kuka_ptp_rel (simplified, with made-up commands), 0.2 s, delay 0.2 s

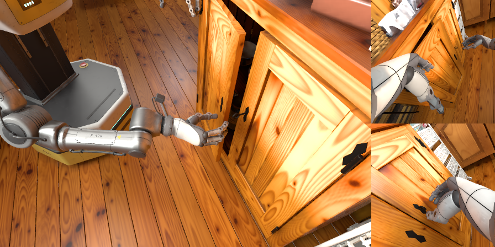R joints 25 18 -19 72 -146 11 -104, 767 -59 468, 51 84 -19, 85 -53 -4, 29, tips 15 28 134, 25 73 135, 6 74 135, -11 74 131. L joints 48 47 -35 144 46 -116 76, 523 174 676, 0 0 -100, -100 0 0, 104, tips 9 10 133, 25 -112 135, 7 -113 135, -11 -113 131. Torso joints 341. Camera 861 -505 1015, -27 56 -78, 91 41 -2

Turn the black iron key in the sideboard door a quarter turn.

R: PTP_REL {A1 1.08, A2 -3.51, A3 1.85, A4 -3.73, A5 2.66, A6 -1.42, A7 -6.27}
R: GRIP(22.3)
R: SET_thumb({thumb_x 1.1, thumb_y 4.3, thumb_z -0.1})
R: SET_index({index_x -0.1, index_y -5.1, index_z 0.0})
R: SET_middle({middle_x 0.0, middle_y -4.3, middle_z -0.1})
R: SET_ring({ring_x 0.0, ring_y -5.0, ring_z 0.0})
L: PTP_REL {A1 0.11, A2 -0.01, A3 0.09, A4 -0.01, A5 0.16, A6 -0.08, A7 0.02}
SET_torso({t1 -0.9})
